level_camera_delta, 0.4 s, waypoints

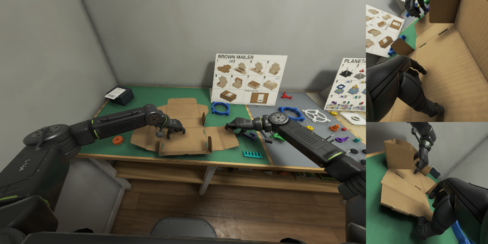R 241 495 389, -42 90 14, -86 -44 27, 26, tips 13 12 90, 13 66 92, 5 37 63, -8 34 56, -18 33 50. L -35 514 384, 0 100 1, -92 0 -39, 49, tips 12 3 104, 12 -80 104, 5 -37 62, -9 -33 56, -18 -32 50. Base. Head 2 47. Camera 527, 0 73 68, 100 0 0

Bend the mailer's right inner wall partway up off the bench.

R484477501500500503496t501504499i500499500m500500500r500500500l500500501 L499517499499501500485t499488501i504501501m499500500r500500500l500500500 B500500500
